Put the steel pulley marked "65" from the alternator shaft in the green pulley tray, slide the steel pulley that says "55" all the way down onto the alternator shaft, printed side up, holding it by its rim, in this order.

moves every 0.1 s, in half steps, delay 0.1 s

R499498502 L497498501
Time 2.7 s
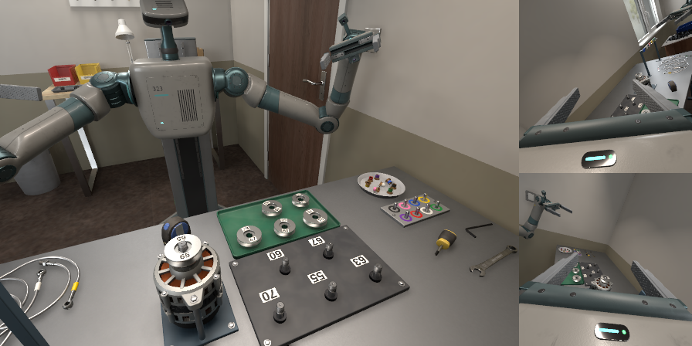C530 R395528360599507493495480402128e309588415 L560524443465508406414536535128e574599532

L491500491
L482504478500500500496
L466512450
L449520422
R496498503 L434526397502498501500
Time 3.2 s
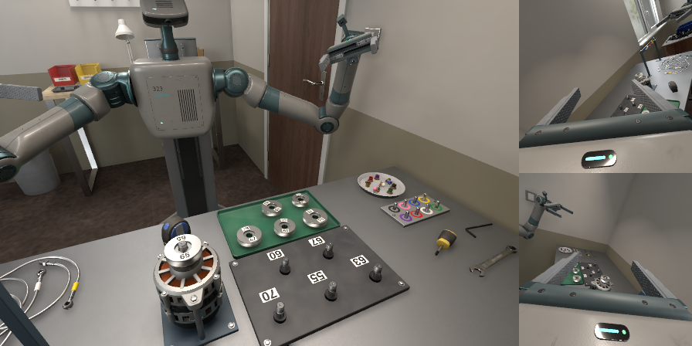C530 R395528360599507493495480402128e309588415 L557525438465508406414536535124e574599532

L423530383502498501495
L417534376
L415534373502500501497
L415536373502500501500e507470439
L413534372502500501497e500480416
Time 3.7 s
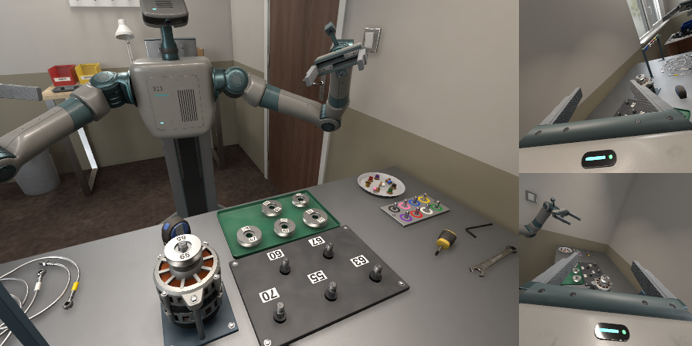C530 R395528360599507493495480402128e309588415 L543532415466509406413535535116e576595528

L409534374502498501500e488498390
L406534377504498500497e477510372
L401538384513494502500e465506350
L398540389526490501497
L394542394539484503500
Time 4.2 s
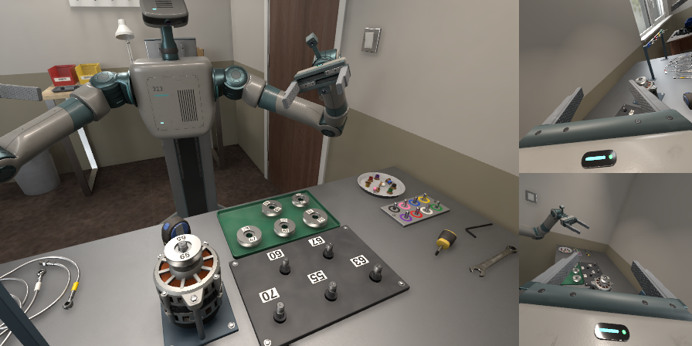C530 R395528360599507493495480402128e309588415 L526539391468513406412533535107e574593508

L391542399546480502500
L388542404550478502500
L386542410550478502495
L384542413552478503500
L383542415552478503497
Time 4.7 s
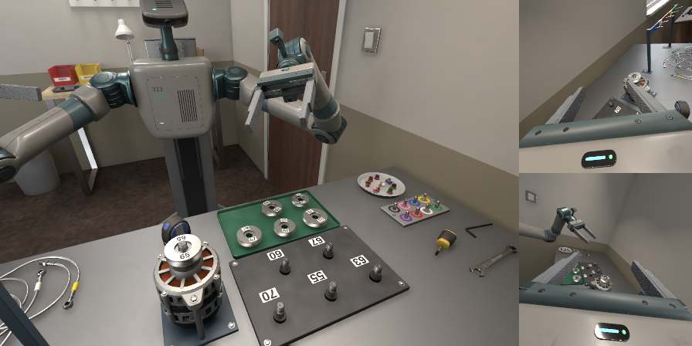C530 R394528360599507493495480402128e309588415 L505548372478541411408521532102e562585474

L385542416552476503500
L384544418550478502497
L384544418550478502500
L383544420550478502497e358416390
R501498503 L390548423550478502500e361414407
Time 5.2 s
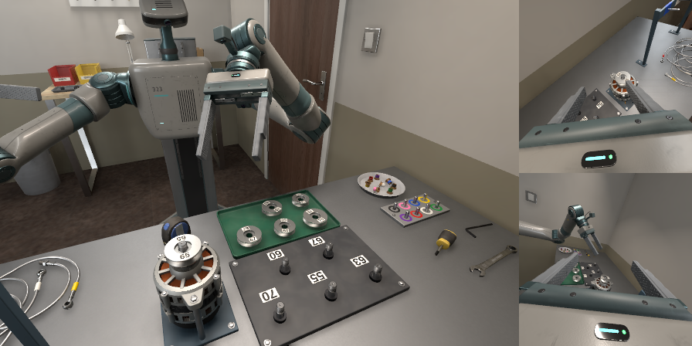C530 R394528360599507493495480402128e309588415 L485557356488566426404510525096e539572446

L400556426550478502500
L417568433549478504500
L436582440549478504500
L455582454541482502500
L475572468532486502500
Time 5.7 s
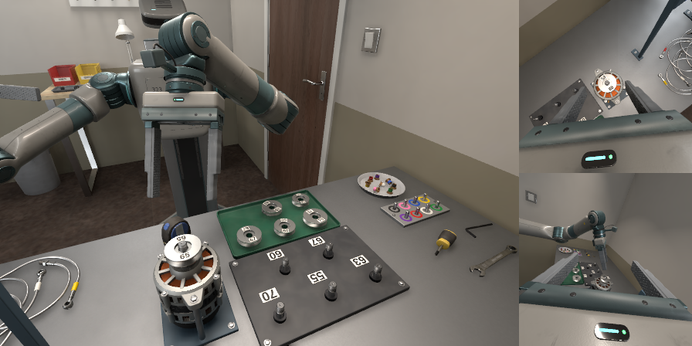C530 R394528360599507493494480402128e309588415 L466568342496587451401502512093e512557430

L489550481519490502500
L497528492
hold
L501504503500500500500
L501500503
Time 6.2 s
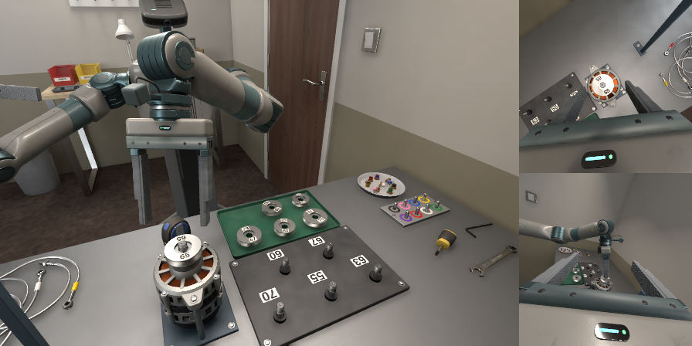C530 R394528360599507493495480402128e309588415 L463578337498594465400500506093e501555427

hold
hold
L504510500
L509526495
L513550491
L515568487
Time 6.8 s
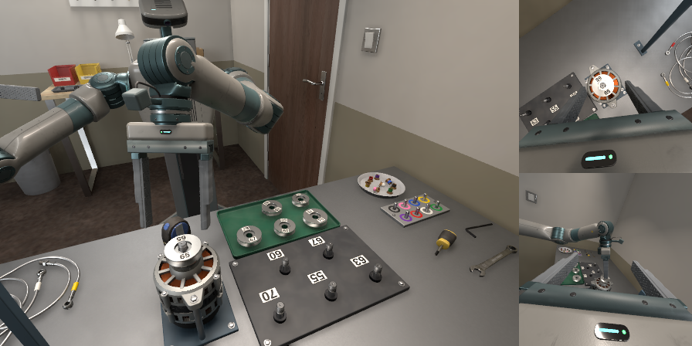C530 R394528360599507493495480402128e309588415 L463580337498594465400500506093e501556427

L511572487
L507562490
L503542495
L503522499500500500500
hold
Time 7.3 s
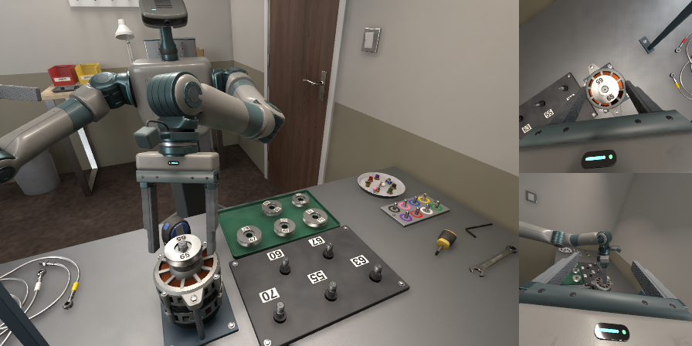C530 R394528359599507493495480402128e309588415 L465592334498594465400500506093e502562427

L503502504500500500460
L501500503500500500460
L501498503500500500460
L499498502500500500460
L501498503500500500490
L501498503500500500490
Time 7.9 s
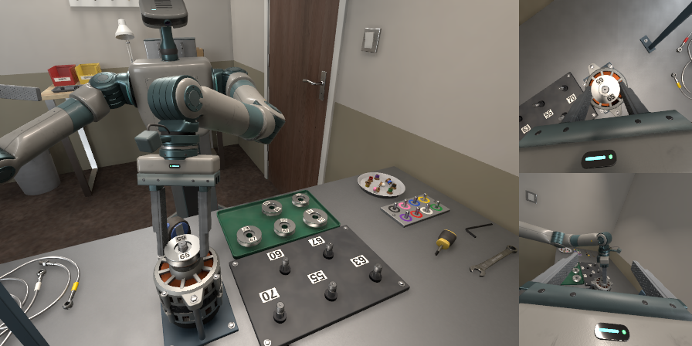C530 R394528360599507493495480402128e309588415 L465593334498594465400500506064e502563427

L501498503499500502490
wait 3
L501498503500500500500
hold
hold
L499494502
L499480502
L499462502
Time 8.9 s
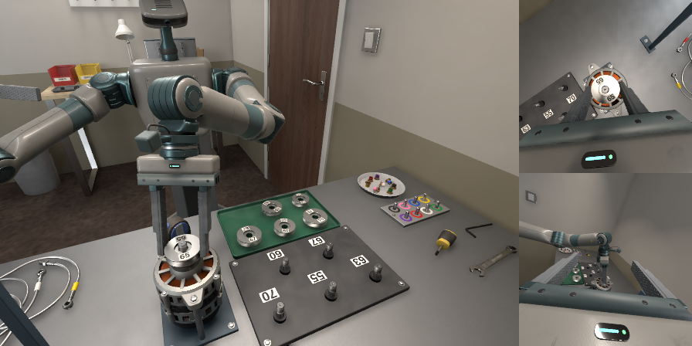C530 R394528360599507493495480402128e309588415 L465593334498594465400500506064e502563427

L499440502
L501426507
L508424530
L518432560500502500500
L531460593e585510527
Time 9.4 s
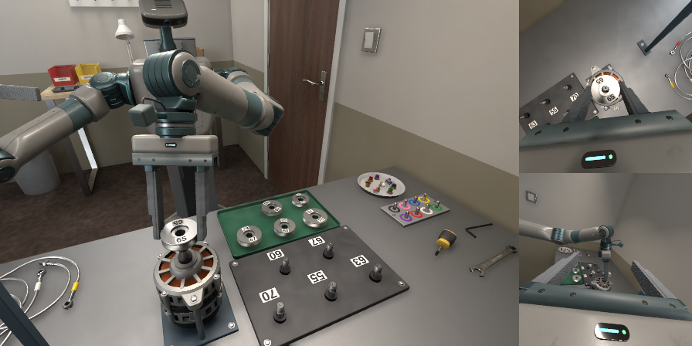C530 R394528359600507493495480402128e309588415 L465583336498594465400500506064e501557427

L540494615500504500500e619518544
L544526630e642512559
L543546636502504501500e646504570
L542554640504504502500e634506573
L542556640504504502500e625502578
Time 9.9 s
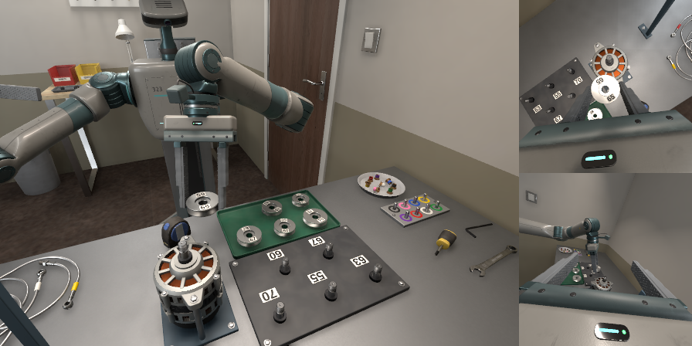C530 R394528360600507493495480402128e309588415 L472582354498593463400501507064e523558435

L542558640504504502500e611512578
L544558639504504502500
L543562636504504502500
L542568631504504502500
L538580620502504501500
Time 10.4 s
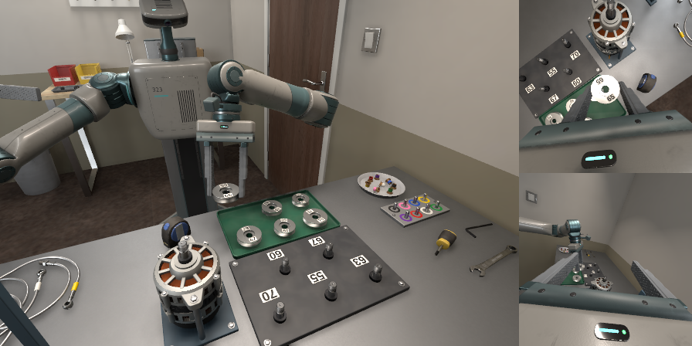C530 R394528360600507493495480402128e309588415 L480595382496593464401500510064e545562450

L532594609502504501500
L526604585502504501500
L519608562503504499500
L510594538
L505572522
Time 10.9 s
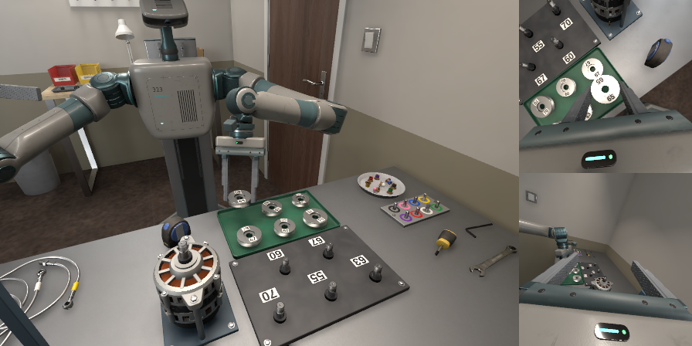C530 R394528360599507493495480402128e309588415 L486613399495594465401500513064e558573464

L502542510500502500500
hold
hold
hold
hold
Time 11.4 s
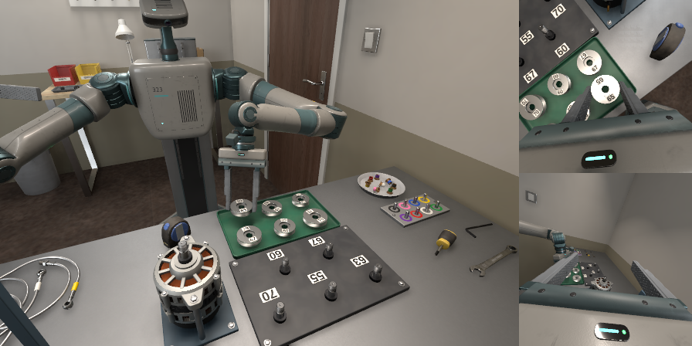C530 R394528360599507493495480402128e309588415 L486621401495594465401500514064e559578468

hold
hold
hold
L500496504
L500494504
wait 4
L503512504
L503528504
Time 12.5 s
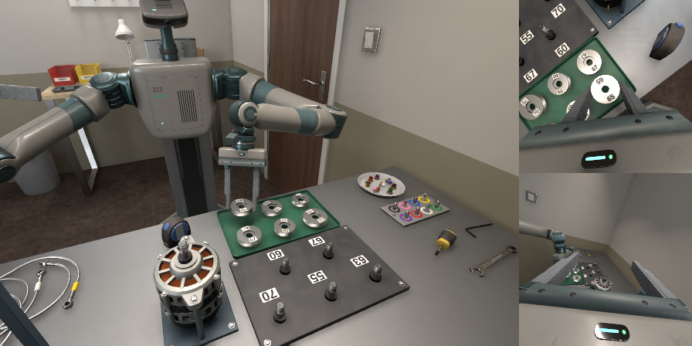C530 R394528360599507493495480402128e309588415 L486621401495594466401500514064e559578468

L504540506
L505540504
L503534504
L503526504
L501516503
